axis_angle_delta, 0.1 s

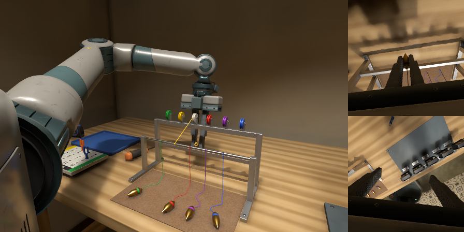R 665 81 336, 0 0 -100, 0 -100 0, 128. L 478 497 74, -13 -12 -98, 66 -76 1, 16. Camera 195 -92 332, 31 92 -24, 95 -32 -1

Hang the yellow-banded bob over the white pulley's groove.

right position: 0.0 0.0 0.0; rotation: 0.66 -0.75 -0.03 0.1
left position: 0.0 0.0 0.0; rotation: 0.83 0.56 -0.01 0.5; gripper: 3.5
